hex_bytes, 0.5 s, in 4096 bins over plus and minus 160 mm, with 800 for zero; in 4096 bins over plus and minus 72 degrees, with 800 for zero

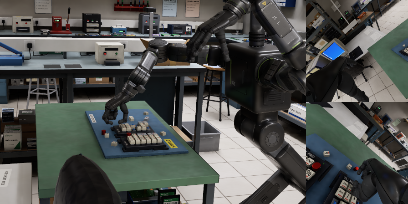R -133 539 1680, 3 100 1, -96 3 -27, 10, tips 18 30 106, 18 65 108, 6 44 73, -10 40 65, -21 39 59. L 167 178 1222, 0 100 0, 96 0 27, 96, tips 15 12 123, 21 -106 124, 4 -106 125, -13 -107 122, -28 -104 102. Base. Camera 589, 1 25 97, 100 -4 0

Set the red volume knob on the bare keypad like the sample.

80D9FB9567E48027FFE1F8008008008008008008008008008008008008008008008008047FE800800800000800800800800800800800800800800800800800800800800800800
